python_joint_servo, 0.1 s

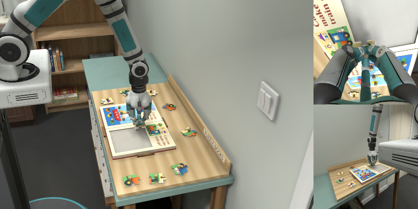R joints 4 39 120 1 21 -119, 494 -31 81, 0 1 -100, -41 91 1, 6, tips 0 -10 146, 10 -3 147, 7 9 146, -7 9 147, -10 -3 146. Torso joints 780. Base. Camera 228 -1215 911, 24 82 -53, 96 -27 1
arm.servo_j([0.076, 0.682, 2.093, 0.017, 0.368, -2.082])
arm.gripper.move(0.006)
arm.move_thumb(0.000, -0.010, 0.146)
arm.move_index(0.010, -0.003, 0.147)
arm.move_middle(0.007, 0.009, 0.146)
arm.move_ring(-0.007, 0.009, 0.147)
arm.move_little(-0.010, -0.003, 0.146)
torso.move(0.780)
base.move(0.000, 0.000, 0.000)

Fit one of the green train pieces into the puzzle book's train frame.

arm.servo_j([0.077, 0.709, 2.085, -0.004, 0.351, -2.102])
arm.move_thumb(0.000, 0.007, 0.134)
arm.move_index(-0.016, 0.005, 0.127)
arm.move_middle(-0.008, -0.011, 0.128)
arm.move_ring(0.009, -0.012, 0.128)
arm.move_little(0.014, 0.005, 0.128)
